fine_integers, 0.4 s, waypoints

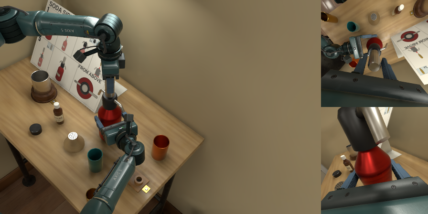R 536 200 948, 1 97 -22, 100 -1 -1, 83. L 536 196 1115, 1 0 -100, 33 94 0, 41. Base. Camera 274 -410 1792, 41 51 -76, 86 -50 13
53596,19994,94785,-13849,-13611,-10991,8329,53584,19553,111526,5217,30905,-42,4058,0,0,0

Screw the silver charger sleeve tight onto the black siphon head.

53575,19973,94775,-13860,-13614,-10985,7195,53563,19556,111468,-8566,30136,-112,4114,0,-3,0
